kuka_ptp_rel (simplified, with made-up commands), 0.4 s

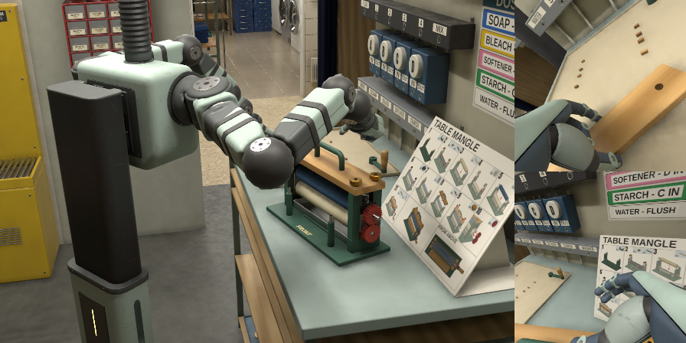R joints 106 123 96 129 56 -15 -19, 354 -402 1144, 35 73 -59, 82 -54 -18, 57, tips 12 4 104, 20 74 105, 5 74 105, -8 34 55. L joints 101 -6 0 64 -4 -2 6, 651 122 881, -5 -8 -100, -100 7 4, 21, tips 10 -20 106, 18 -77 105, 5 -30 61, -11 -78 102. Torso joints 816. Base. Camera -824 -1128 1605, 69 61 -38, 65 -76 -3

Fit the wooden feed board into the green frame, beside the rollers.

R: PTP_REL {A1 0.02, A2 0.15, A3 0.04, A4 0.05, A5 0.02, A6 -0.09, A7 -0.06}
R: GRIP(56.6)
L: PTP_REL {A1 3.04, A2 0.00, A3 0.18, A4 2.73, A5 -0.14, A6 -0.25, A7 0.08}
L: GRIP(6.1)
